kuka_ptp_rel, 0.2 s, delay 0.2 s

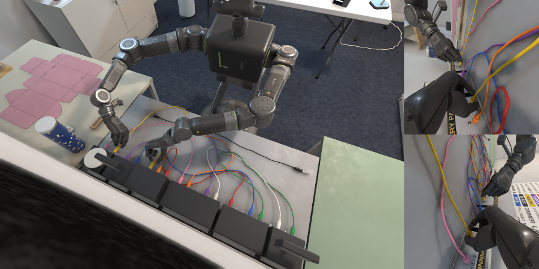R joints 101 57 -89 68 130 -49 -111, 696 -347 35, 67 0 -74, 0 100 0, 7, tips 16 31 124, 16 63 125, 7 44 66, -10 42 59, -22 40 53. L joints 104 0 -96 60 77 -33 -36, 696 -152 37, 67 0 -75, 0 100 0, 8, tips 15 -30 124, 15 -63 125, 7 -44 68, -10 -42 60, -22 -41 54. Torso joints 135. Base. Camera 872 182 789, -44 -22 -87, -40 91 -3

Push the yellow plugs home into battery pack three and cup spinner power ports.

R: PTP_REL {A1 0.02, A2 0.04, A3 -0.01, A4 0.08, A5 -0.03, A6 0.02, A7 0.04}
R: GRIP(9.0)
R: SET_middle({middle_x -0.5, middle_y 0.1, middle_z 1.9})
R: SET_ring({ring_x 0.0, ring_y -0.7, ring_z 1.1})
R: SET_little({little_x 0.5, little_y -0.2, little_z 1.5})
L: PTP_REL {A1 0.03, A2 0.03, A3 -0.02, A4 0.08, A5 -0.04, A6 0.00, A7 0.08}
L: GRIP(8.4)
L: SET_thumb({thumb_x 0.1, thumb_y 1.2, thumb_z 0.0})
L: SET_ring({ring_x 0.1, ring_y -0.2, ring_z 1.1})
L: SET_little({little_x 0.3, little_y -0.9, little_z 0.9})
